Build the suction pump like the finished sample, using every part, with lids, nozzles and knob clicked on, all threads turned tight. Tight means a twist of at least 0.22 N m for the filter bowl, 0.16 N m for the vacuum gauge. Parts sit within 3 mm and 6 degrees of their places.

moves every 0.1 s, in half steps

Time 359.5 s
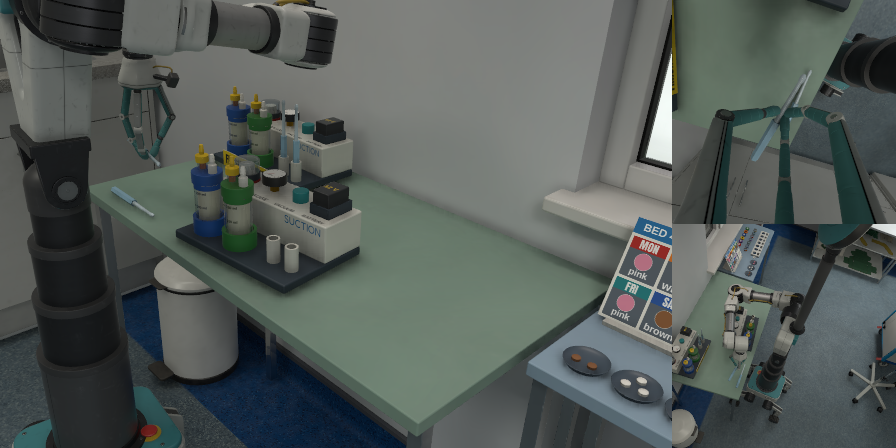C526 R408621569495600505414499448003t500488699i505504698m496504699e491555531

R557386448521576534500m512490494
R569410442520580540500
R576430435518582543500
R581448431513582547500
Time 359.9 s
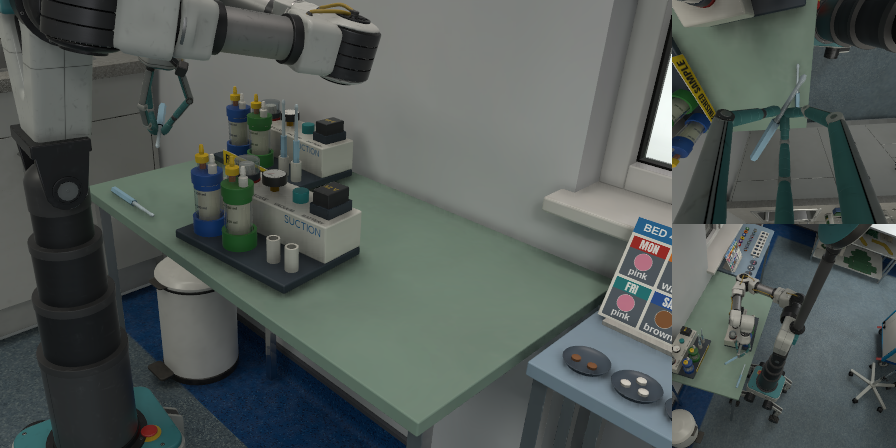C526 R418607561480596521402483487003t500487699i505504698m496504699e507555510

R583460430510580549500
R583468430506578554500e551544240
R580474432503576557500e527536228
R577476432501574560500
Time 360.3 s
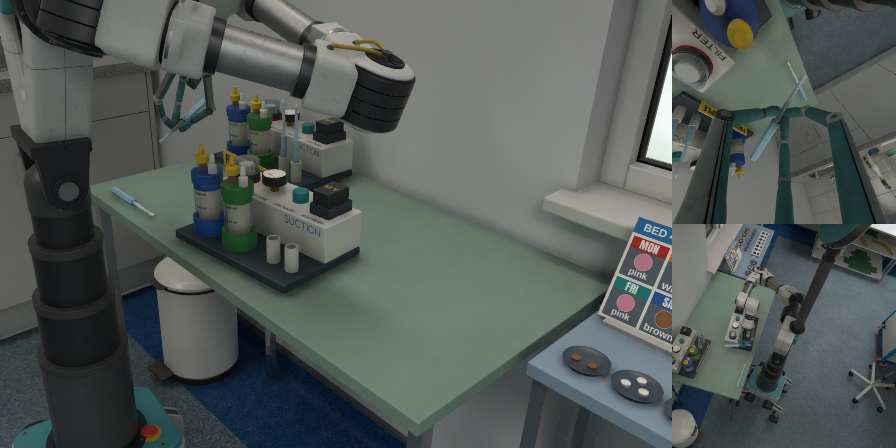C526 R429602553467588535411459521003t500487699i505504698m496504699e517562472

R574476431499570562500
R571478431497568566500
R569478430494564568500
R569478430491562572500i491492496m511489494
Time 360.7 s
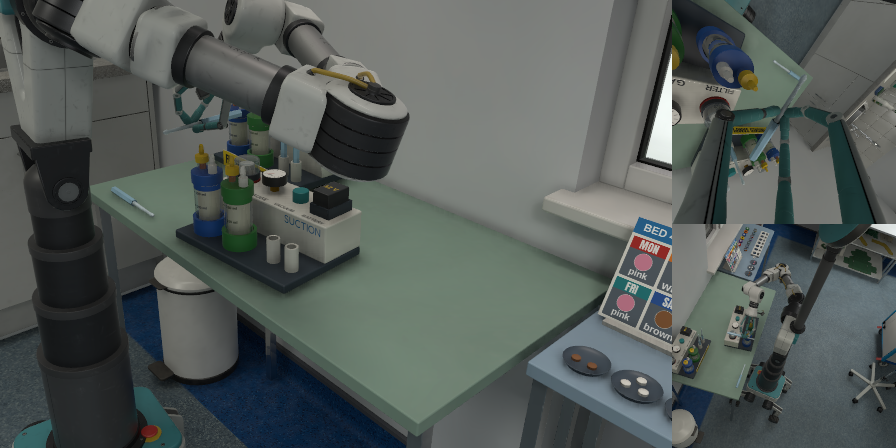C526 R440597541453573550449431552003t500487699i505504698m496504699e511563431

R566478430488558574500
R566478430488556577500
R566478430484552579500i489493495m513492494
R569480430483548580500
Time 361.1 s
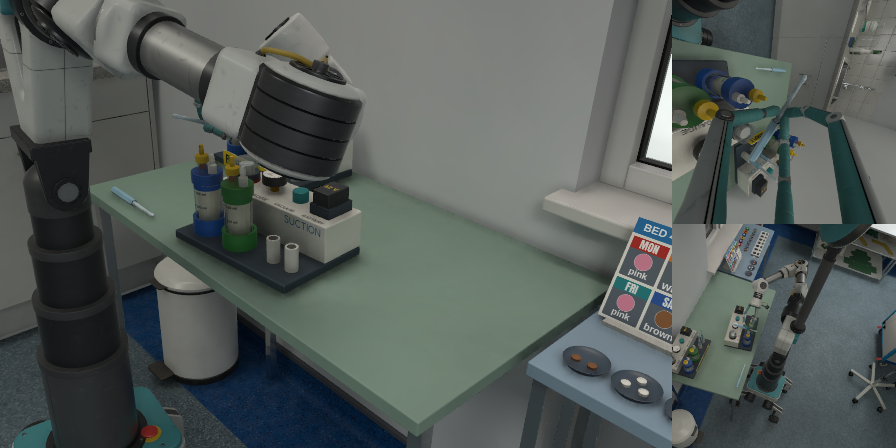C526 R450592530442555560497425566003t500488699i505504698m496504699e496551401

R571480431481544581500
R573480430481540584500
R575478429479536585500
R576476427478530588500
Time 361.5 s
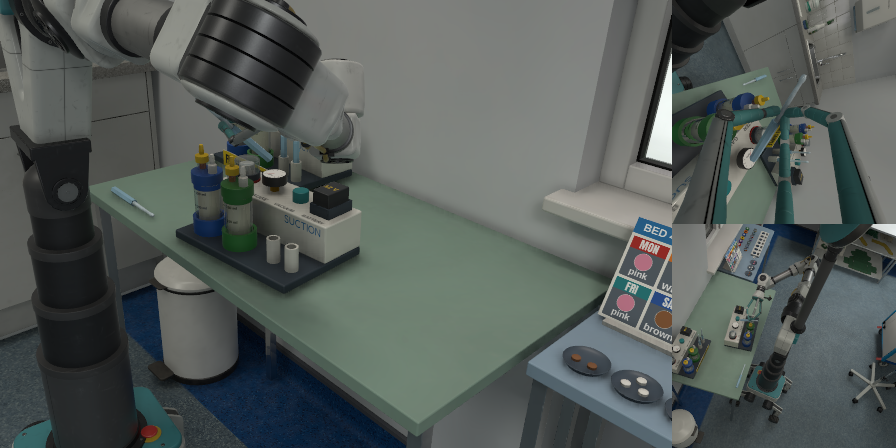C526 R461588519435535568542441569003t500488699i505504698m496504699e486535389

R580478425477526589500
R583488420475520590500
R585508419475516590500
R578548424477510579500
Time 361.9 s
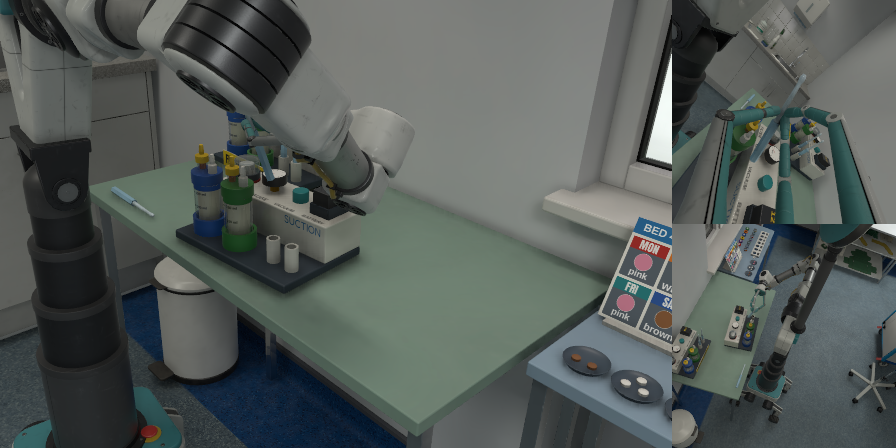C526 R472586509432515572567473569003t500488699i505504698m496504699e484530387

R566588437482506566500
R544606458488502542500m512490494
R523602477
R506574491
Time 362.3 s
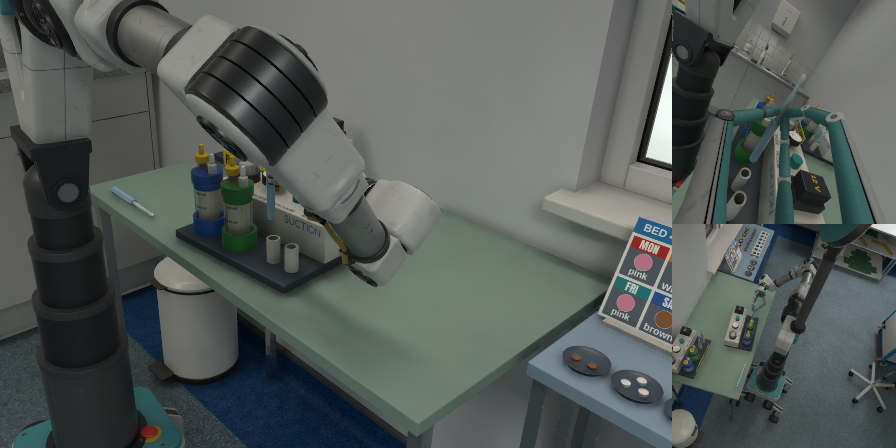C526 R481600500432500573573500568003t500488699i505504698m496504699e487542390

R498546497
hold
hold
hold
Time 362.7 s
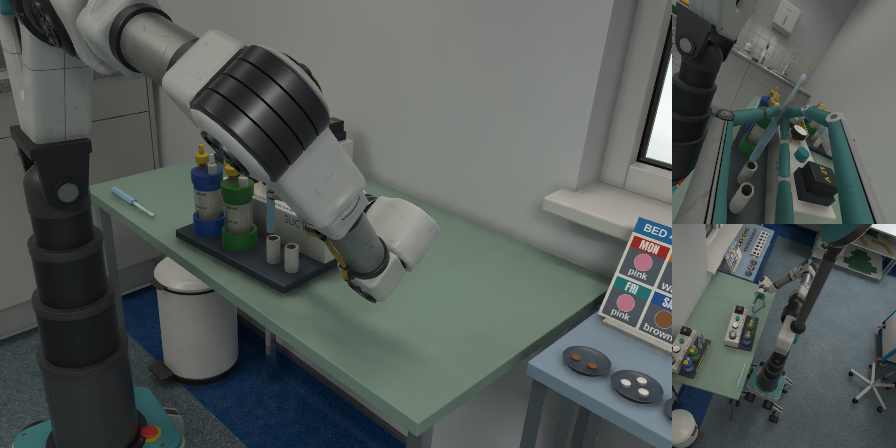C526 R481605500432500573573500568003t500488699i505504698m496504699e488547391

hold
hold
R498504501
R500510500
R499514498
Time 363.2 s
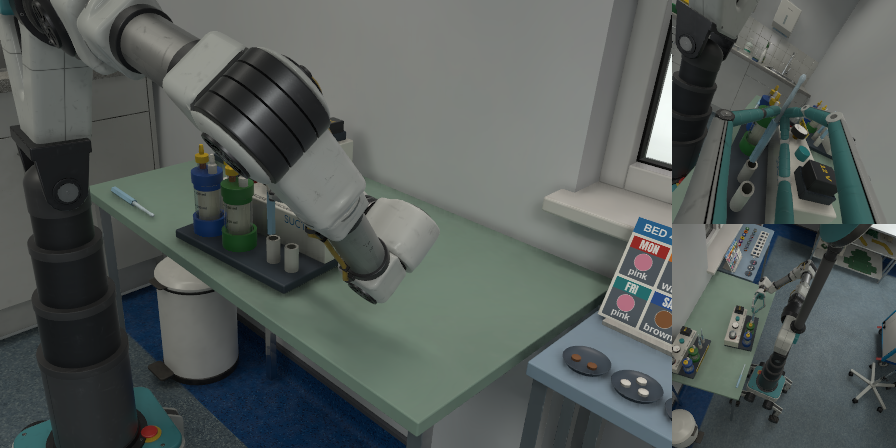C526 R481606500432500573573500568003t500488699i505504698m496504699e488547392

R499516498
R497514500
R496512501
R496508501
